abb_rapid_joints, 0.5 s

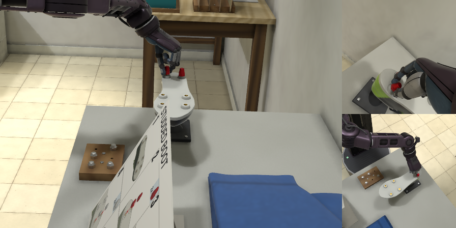R joints 93 11 -107 81 -123 65 -98, 594 42 970, 0 0 -100, 100 1 0, 0, tips 5 30 105, 21 47 105, 5 37 59, -8 33 54, -18 33 48. Torso joints 699. Base. Camera 583 -1344 1499, 2 90 -43, 100 0 4
MoveAbsJ [92.5,11.2,-106.5,81.1,-123.2,64.9,-97.9], vmax, fine, tool0;
g_MoveTo 0.0;
Set_thumb [5.1,30.4,105.1];
Set_index [21.2,46.7,105.2];
Set_middle [5.1,37.0,59.1];
Set_ring [-8.0,33.1,53.6];
Set_little [-17.5,33.2,47.9];
Set_torso [699.2];
Set_base [0.0,0.0,0.0];

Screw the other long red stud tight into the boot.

MoveAbsJ [92.5,11.2,-106.5,81.2,-123.2,64.9,-97.9], vmax, fine, tool0;
Set_thumb [17.6,42.7,99.6];
Set_index [16.8,36.1,99.9];
Set_middle [5.1,37.0,59.9];
Set_ring [-8.1,33.1,54.2];
Set_little [-17.3,33.2,47.9];
Set_base [-0.2,-0.1,0.0];
